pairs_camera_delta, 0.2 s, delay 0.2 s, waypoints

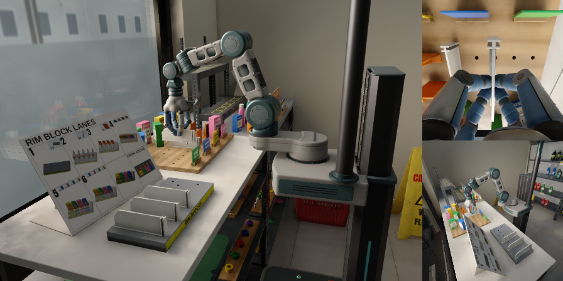R -140 -37 1422, 3 95 31, -91 16 -39, 3, tips 0 -11 156, 12 0 156, 0 12 157, -11 0 157. Base. Camera 1395, -4 -95 -31

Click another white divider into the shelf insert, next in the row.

position x=+5 y=+4 z=-98 rotation rx=-0.1 ry=+0.1 rz=-0.3 grip=-3 thumb thumb_x=+0 thumb_y=+25 thumb_z=-18 index index_x=-37 index_y=+0 index_z=-30 middle middle_x=+0 middle_y=-38 middle_z=-31 ring ring_x=+37 ring_y=+0 ring_z=-32 | base forward=+0 left=+0 turn_left=-0.1
